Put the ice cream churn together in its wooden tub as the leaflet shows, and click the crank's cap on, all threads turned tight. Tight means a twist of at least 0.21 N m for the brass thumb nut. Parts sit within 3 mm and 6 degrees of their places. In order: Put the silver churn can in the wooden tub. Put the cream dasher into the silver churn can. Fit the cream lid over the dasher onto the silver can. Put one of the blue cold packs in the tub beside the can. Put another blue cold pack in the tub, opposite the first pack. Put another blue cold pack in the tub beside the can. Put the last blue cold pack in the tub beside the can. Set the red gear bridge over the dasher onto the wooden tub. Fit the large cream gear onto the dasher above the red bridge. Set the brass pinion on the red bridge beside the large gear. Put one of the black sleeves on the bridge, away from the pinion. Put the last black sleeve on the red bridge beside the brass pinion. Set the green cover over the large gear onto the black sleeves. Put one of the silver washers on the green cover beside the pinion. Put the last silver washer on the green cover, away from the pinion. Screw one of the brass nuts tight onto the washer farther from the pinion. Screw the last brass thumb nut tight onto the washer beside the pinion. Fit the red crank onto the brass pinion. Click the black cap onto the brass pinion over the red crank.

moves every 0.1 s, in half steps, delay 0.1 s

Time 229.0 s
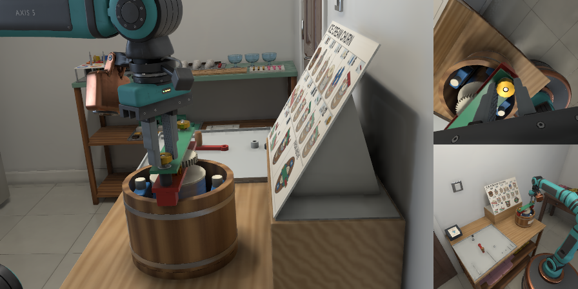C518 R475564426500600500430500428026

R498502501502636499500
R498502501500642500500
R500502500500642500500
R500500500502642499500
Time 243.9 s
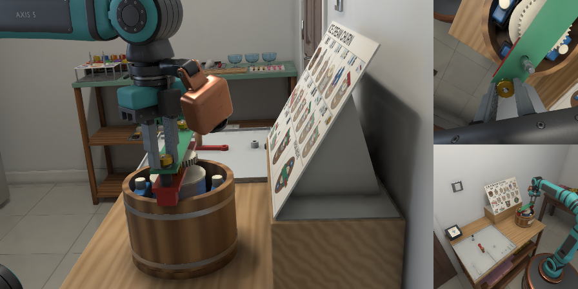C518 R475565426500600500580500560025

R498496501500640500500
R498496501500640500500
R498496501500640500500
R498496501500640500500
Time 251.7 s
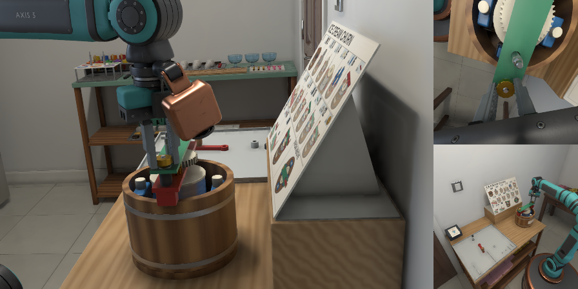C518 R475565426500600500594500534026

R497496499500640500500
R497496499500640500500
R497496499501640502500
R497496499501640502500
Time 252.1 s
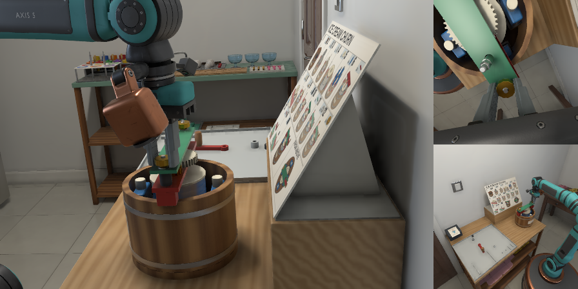C518 R475565426500600500589500455026

R497496499501638502500
R497496499501638502500
R497496499501638502500
R497496499501612502500
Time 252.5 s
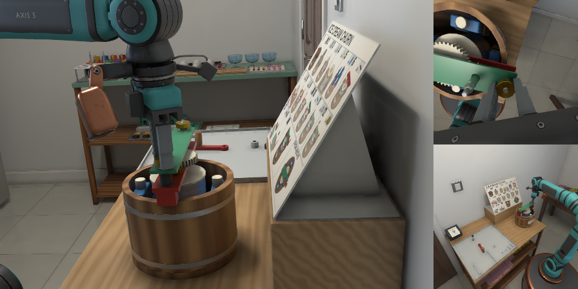C518 R475565426500600500530500404026

R497496499500568500500
R497496499500528500500
hold
hold
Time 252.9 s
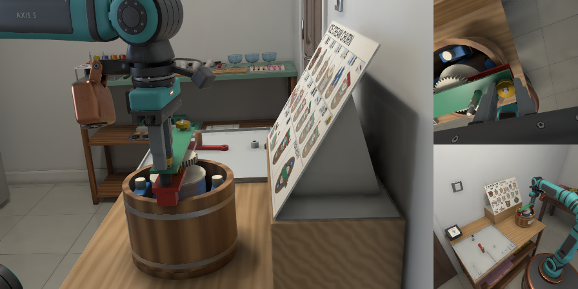C518 R475565426500600500480500402026

hold
R498498501500464500510
R498498501500428500508
R498498501500388500500
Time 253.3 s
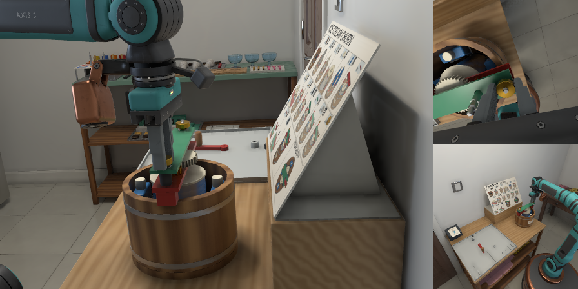C518 R475565426500600500482500402036

R498498501500370500500
R498498501500360500500
R498498501500356500500
R498498501500354500500
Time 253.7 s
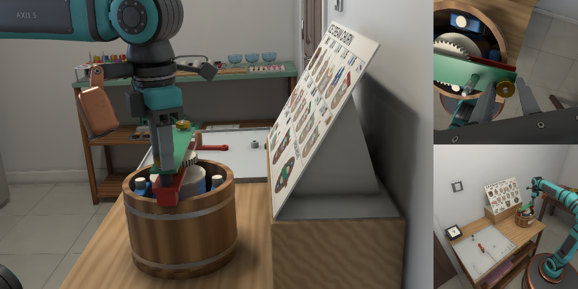C518 R475565426500600500549500413034

R498498501499354498500
R497498502499356498500
R497498502501356497500
R498498501500356500500
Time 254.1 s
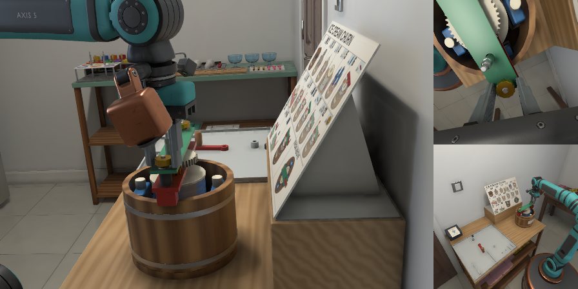C518 R475565426500600500598500478034

R497498499500356500500
R499498498499356498500
R498498501501358497500
R498498501501360497500
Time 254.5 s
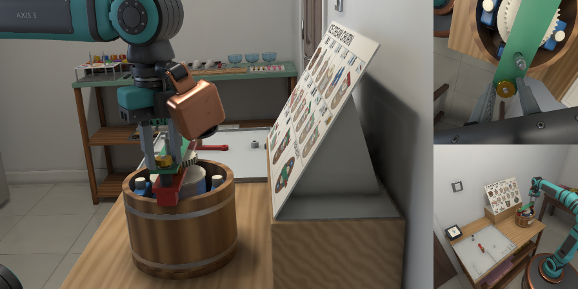C518 R475565426500600500582500558034

R498498501500362500500
R498498501500362500500
R498498501500362500500
R498498501500362500500
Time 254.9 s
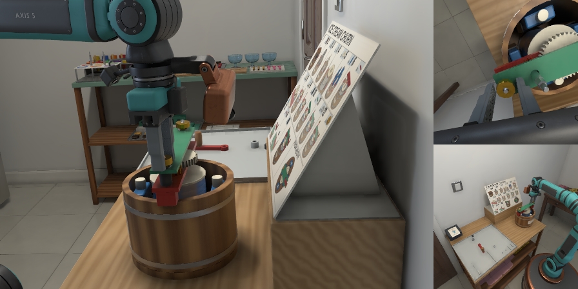C518 R475565426500600500515500599034

R498498501500362500500
R498498501500362500500
R498498501500360500500
R497498499502358499500
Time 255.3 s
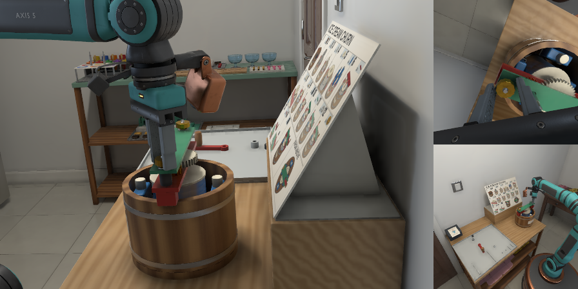C518 R475565427500600500439500579034

R497498499502386499500
R498498501500430500500
R498498501
hold
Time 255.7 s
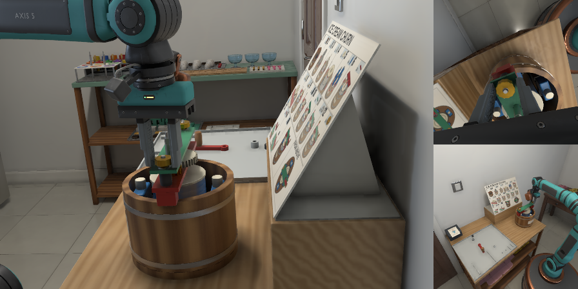C518 R475565426501600501403500523034

hold
R498498501500504500466
R498498501500520500500
R498498501500542500500
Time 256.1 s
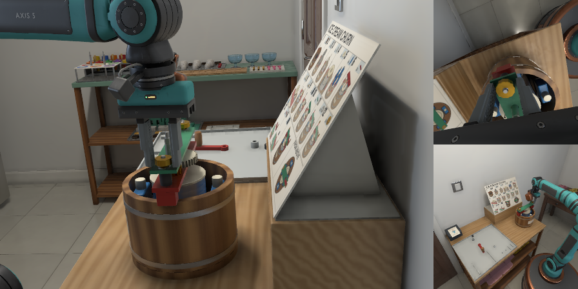C518 R475565427500600500402500520033

R498498501500580500500
R498498501500610500500
R498498501500632500500
R498498501500640500500
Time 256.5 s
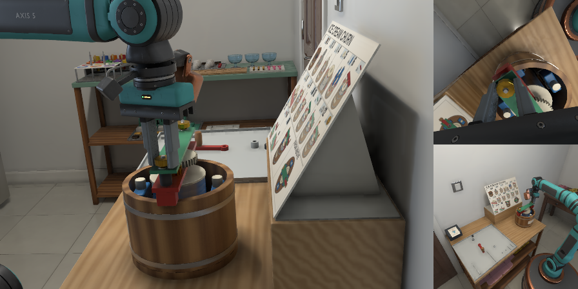C518 R475565426500600500416500554026

R498498501500642500500
R498496501500642500500
R498496501500642500500
R498496501500642500500
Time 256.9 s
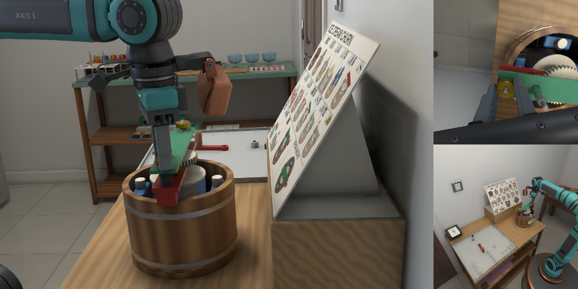C518 R475565426500600500482500598026

R498496501500642500500
R498496501500642500500
R498496501500642500500
R498496501500642500500
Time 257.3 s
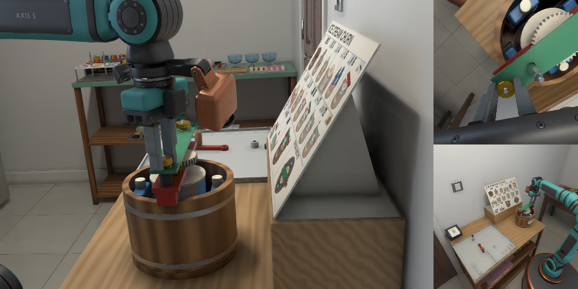C518 R475565426500600500559500580026

R498496501500642500500
R498496501500642500500
R498496501500644500500
R498496501500636500500
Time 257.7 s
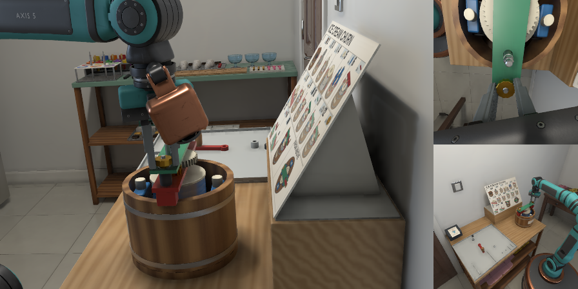C518 R475565426500600500599500511026

R498496501500598500500
hold
hold
hold
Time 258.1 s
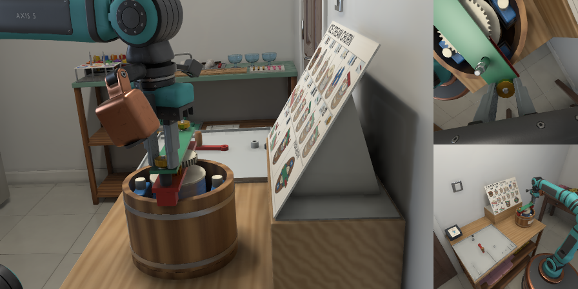C518 R475565426500600500587500451026

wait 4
R498494501
hold
hold
R498494501500528500500
R498494501500552500500
R498494501500552500500
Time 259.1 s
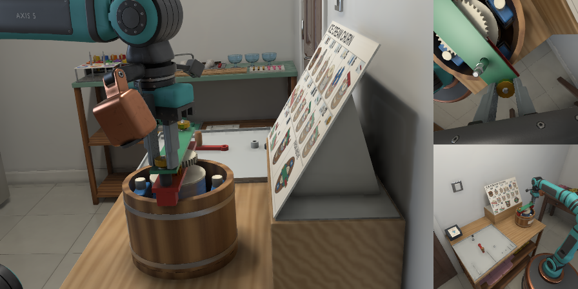C518 R475565426500600500583500445026

hold
hold
hold
hold
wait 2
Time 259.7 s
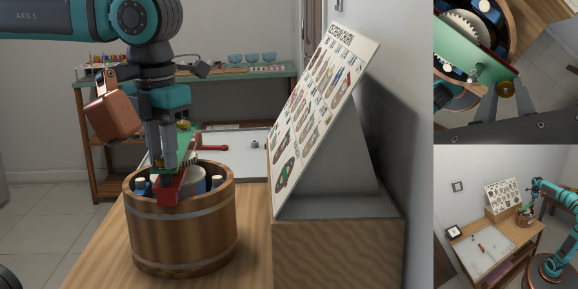C518 R475565426500600500573500431026

R498492501
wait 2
R498492501500504500516
hold
R498494501
hold
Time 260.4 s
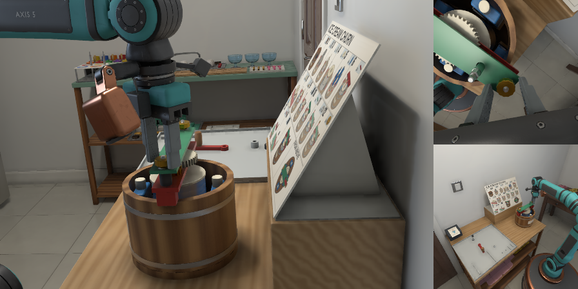C518 R475564426500600500572500430042

R498478501
R499444505500498500500
R500410525500490500500
R506394559500478500500
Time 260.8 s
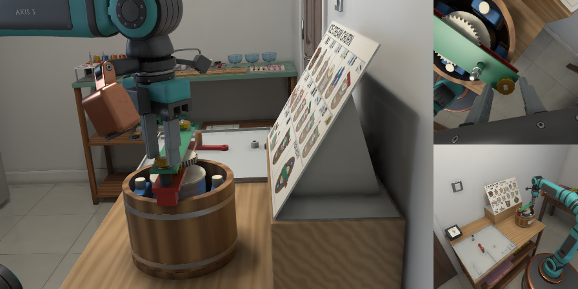C518 R475562427500600500572500430042

R510412598500464500500
R514454630500452500500
R516496650502444499500
R518526658502442499500
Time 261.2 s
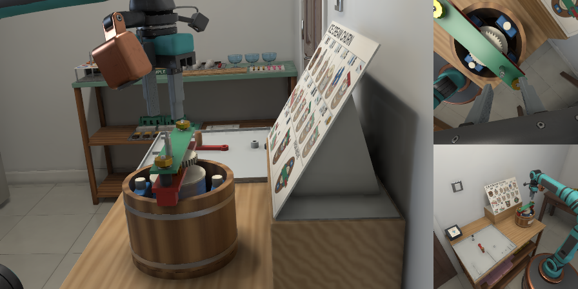C518 R477547439500600499582500443042

R520538661502442499500
R519540662502442499500
R519542662502440499500
R518542660503440501500
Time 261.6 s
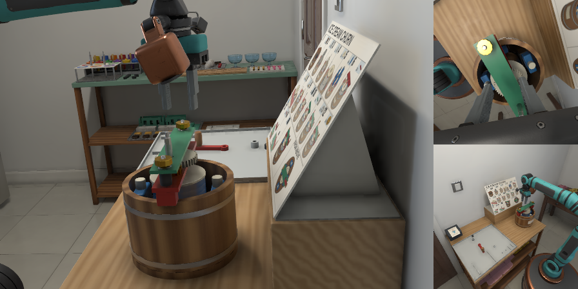C518 R481552465500600499596500473042

R518542660502440499500
R518542660503442501500
R518542660502442499500
R518542660502442499500
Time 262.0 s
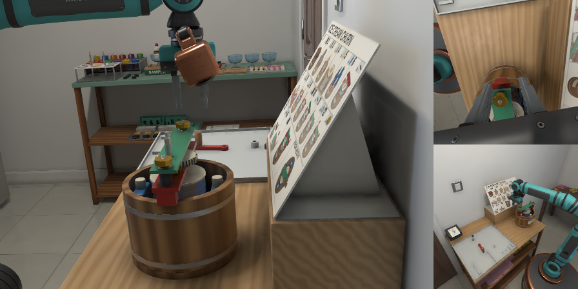C518 R484559492500600499600500507042

R518542660502442499500
R518542660502440499500
R519542659503442501500
R519544659503440501500
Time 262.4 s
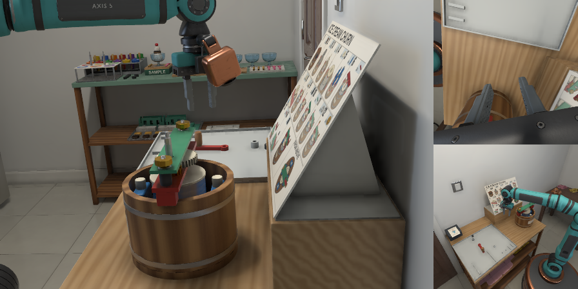C518 R488566518500600499592500540042

R518542658503442501500
R517542659502442499500
R517542659502442499500
R518542660502442499500
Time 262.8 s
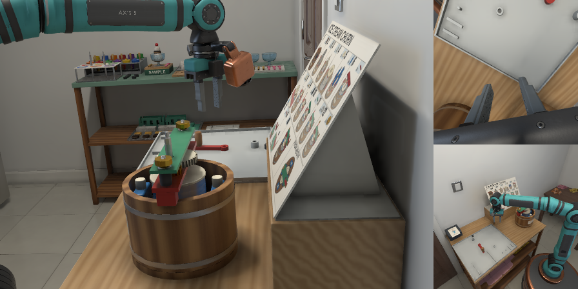C518 R492573544500600499573500568042

R519544659502440499500
R519544659502442499500
R516556650503444501500
R514576634503450501500
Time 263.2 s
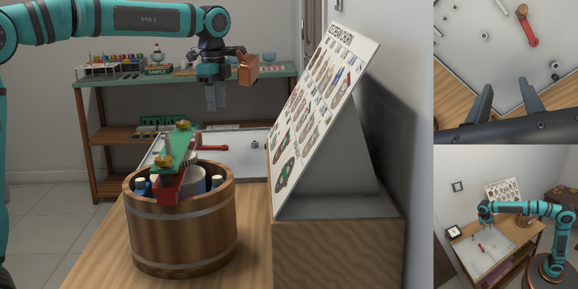C518 R495580571500600499547500589042

R511594604503460501500
R508602567502474499500
R504584535
R500552512
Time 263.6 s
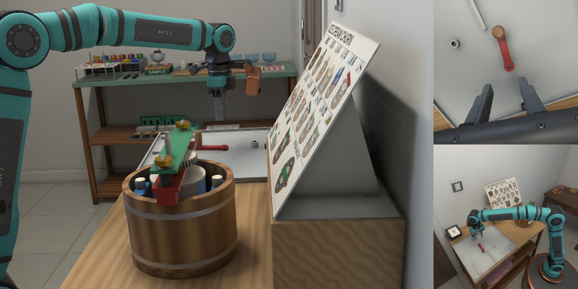C518 R498594590500600500523500597042

hold
hold
hold
hold
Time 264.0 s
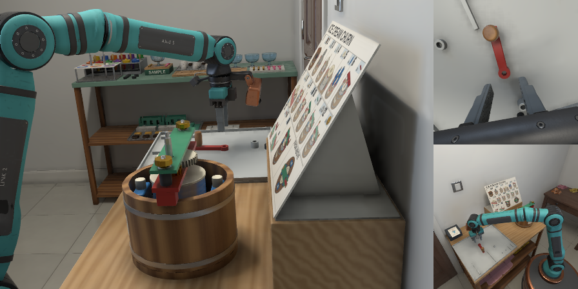C518 R498601592500600500521500598042

hold
hold
R498500497
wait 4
R496524498500498500497
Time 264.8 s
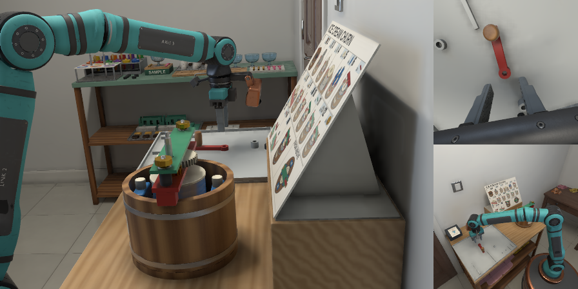C518 R498601592500600500521500598042

R498552497
R498574497
R498576497500498500500
R496560498
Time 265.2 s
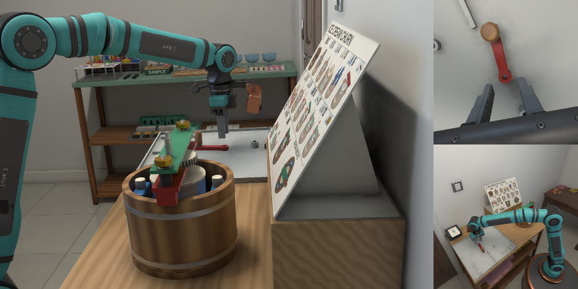C518 R498608591500600500521500598039

R496542498
R499520498
R499508498
hold
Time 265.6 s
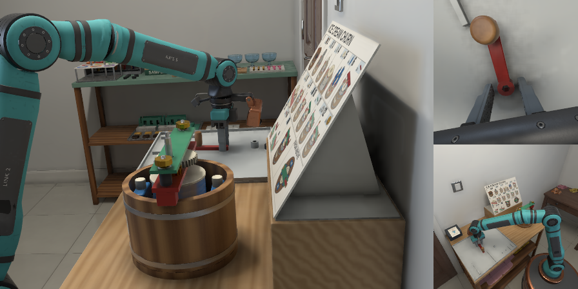C518 R498617591500600500520500598039

R497498499
hold
hold
R497496499500500500461
hold
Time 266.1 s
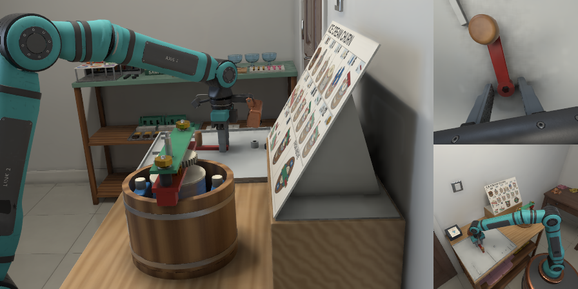C518 R498617591500600500520500598039

hold
hold
R499478498
R498442497
R496400489500496500500
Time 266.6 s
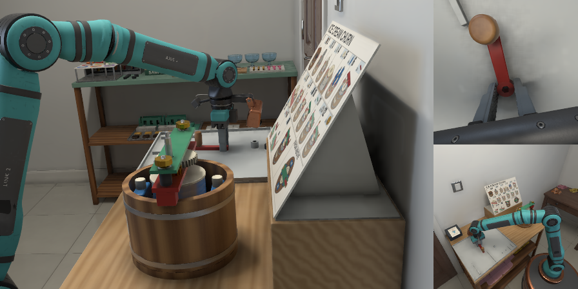C518 R498617591500600500520500598026

R494366478500494500500
R492352458500488500500
R491350440500482500500
R487362417500474500500
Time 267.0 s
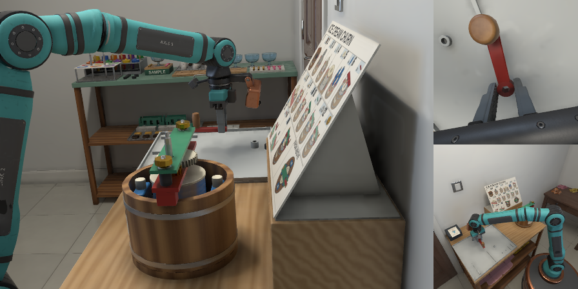C518 R498599588500600500517500599026

R484378399500468500500
R480396380500462500500
R479414367500458500500
R478432356500454500500
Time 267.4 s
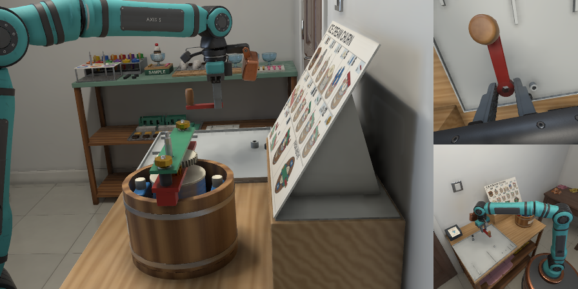C518 R496578573500600500500500600026

R478448349500452500500
R476458345500452500500
R477464343497452499500
R475464344497452499500
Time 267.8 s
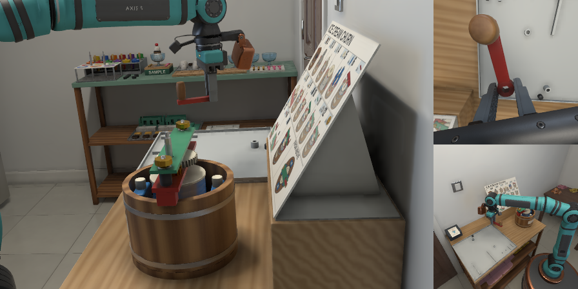C518 R492568549500600501473499596026

R476466341497450499500
R476466341500450500500
R476466341500450500500
R477466343498450501500
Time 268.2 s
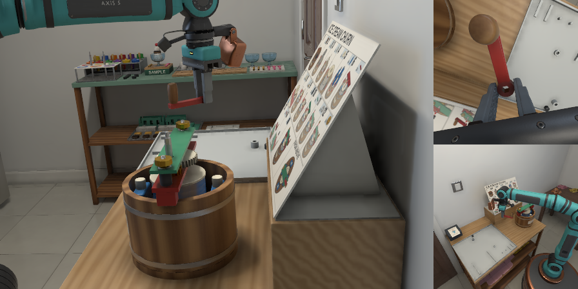C518 R488563522500600501447499585026

R477466343497450499500
R479466342497450499500
R476466341497452499500
R476464341497452499500
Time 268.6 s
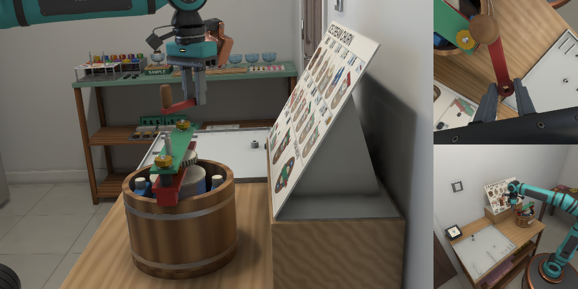C518 R484557497500600501425499566026

R477466343497452499500
R479466342498450501500
R479466342498450501500
R479466342498450501500
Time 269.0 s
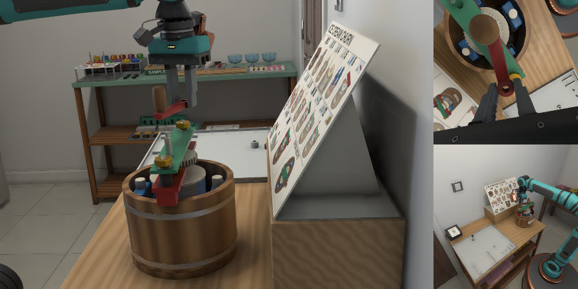C518 R481552471500600501409500542026

R477470343497452499500
R480490364497458499500
R486520402497470499500
R492538445
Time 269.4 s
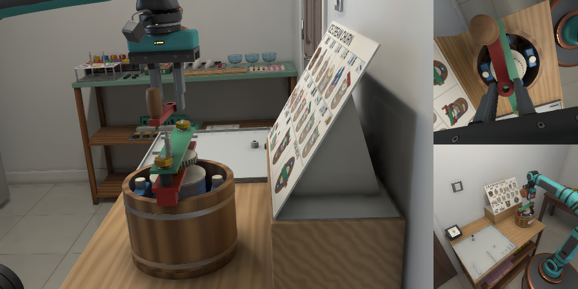C518 R477548445501600501401500515026

R498532476
R498514492498498501500
hold
hold
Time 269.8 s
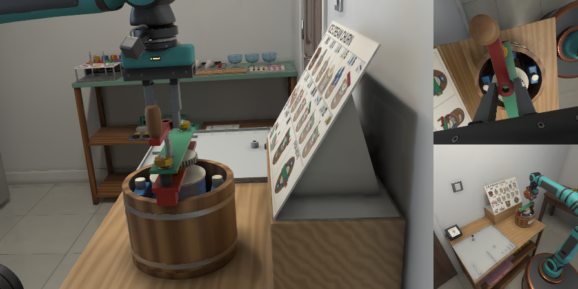C518 R476553438500600501400500508026

hold
hold
hold
R499498503
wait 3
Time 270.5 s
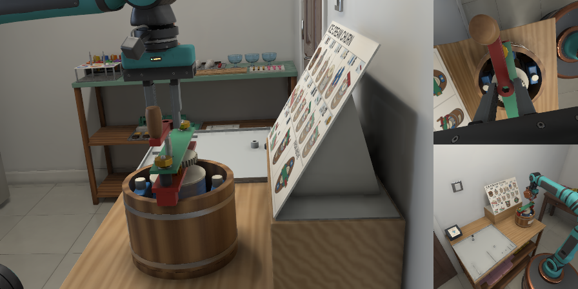C518 R476553438500600500400500507026

hold
R498506501497500499500
R500516500
R498524501
R498526501
